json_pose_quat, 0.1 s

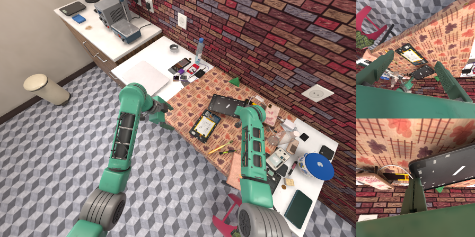R 647 -349 67, 53 -29 -79, 29 94 -15, 0. L 497 79 162, 9 -49 -87, 98 19 0, 104. Base. Head 8 67. Camera 258 8 728, 39 6 -92, 14 -99 0
{"right": {"position": [0.647, -0.349, 0.067], "rotation": [0.299, 0.120, 0.939, -0.116], "gripper": 0.000}, "left": {"position": [0.497, 0.079, 0.162], "rotation": [0.200, 0.613, 0.747, -0.166], "gripper": 0.104}, "base": [0.000, 0.000, 0.000], "head": [0.141, 1.162]}

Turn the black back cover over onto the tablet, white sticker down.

{"right": {"position": [0.642, -0.331, 0.111], "rotation": [0.349, 0.044, 0.917, -0.188]}, "left": {"rotation": [0.200, 0.612, 0.747, -0.166]}}
